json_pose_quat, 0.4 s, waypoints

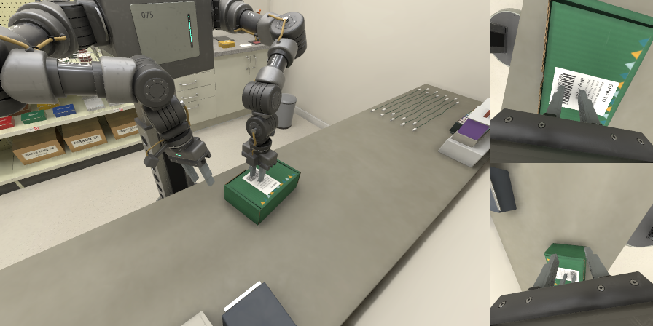R 507 -171 185, 26 20 -95, -92 -23 -30, 50. L 539 28 90, 0 1 -100, 100 6 0, 27. Camera 883 -397 630, -52 54 -66, 69 72 4
{"right": {"position": [0.507, -0.171, 0.185], "rotation": [0.160, -0.784, 0.599, -0.044], "gripper": 0.050}, "left": {"position": [0.539, 0.028, 0.090], "rotation": [0.002, -0.685, -0.729, -0.003], "gripper": 0.027}}

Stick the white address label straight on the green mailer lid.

{"right": {"position": [0.508, -0.178, 0.187], "rotation": [0.151, -0.783, 0.602, -0.040]}, "left": {"position": [0.539, 0.029, 0.098], "rotation": [0.004, -0.685, -0.729, -0.001]}}
